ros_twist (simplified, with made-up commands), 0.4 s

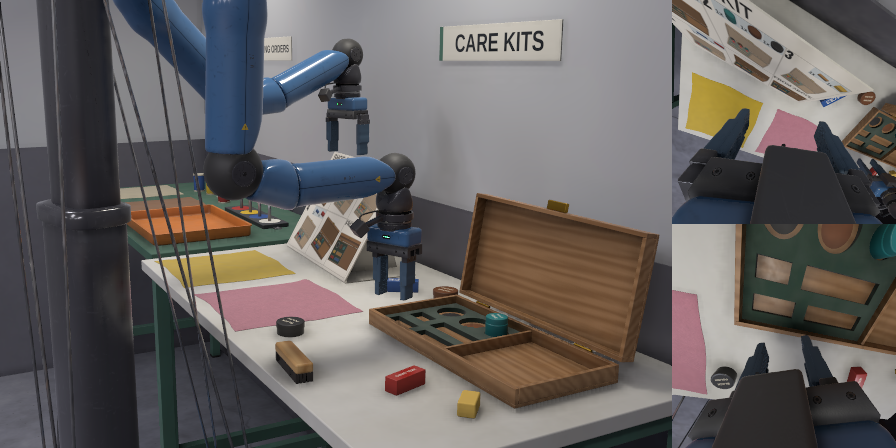R 359 -279 95, 0 0 -100, 14 -99 0, 48. L 623 138 312, 0 0 -100, 0 -100 0, 94. Base. Camera -696 -1292 525, 65 73 -20, 74 -67 0

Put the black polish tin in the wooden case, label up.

right_twist: {linear: {x: -0.152, y: 0.179, z: 0.003}, angular: {x: -0.01, y: -0.01, z: 0.15}}
right_gripper: {position: 0.048}
left_twist: {linear: {x: 0.000, y: 0.000, z: 0.000}, angular: {x: 0.00, y: 0.00, z: 0.00}}
left_gripper: {position: 0.094}
cmd_vel: {linear: {x: 0.000, y: 0.000}, angular: {z: 0.000}}
